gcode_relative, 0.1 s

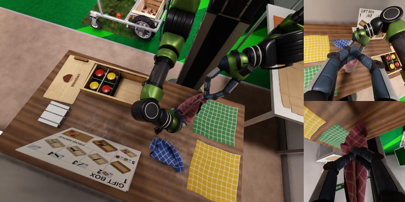R 538 -86 231, -57 35 -75, -52 -86 0, 0, tips 0 -6 145, 12 4 146, -12 4 147. L 505 -45 417, 64 -30 -71, -24 -95 18, 0, tips 0 3 144, 12 -1 147, -12 -6 146. Base. Camera 777 -179 813, -41 -8 -91, -34 94 7

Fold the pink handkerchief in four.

G4 P0
